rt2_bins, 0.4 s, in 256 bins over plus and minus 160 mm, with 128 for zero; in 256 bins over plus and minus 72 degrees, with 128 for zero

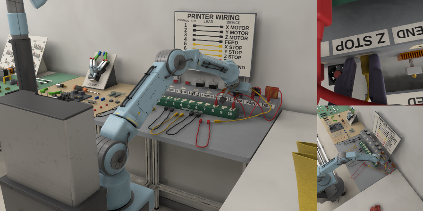R 796 -190 940, 67 0 -74, 0 100 0, 20. Base. Camera -644 -628 1419, 80 49 -34, 51 -86 -1

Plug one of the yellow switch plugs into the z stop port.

0 124 130 136 128 128 128 175 128 128 128
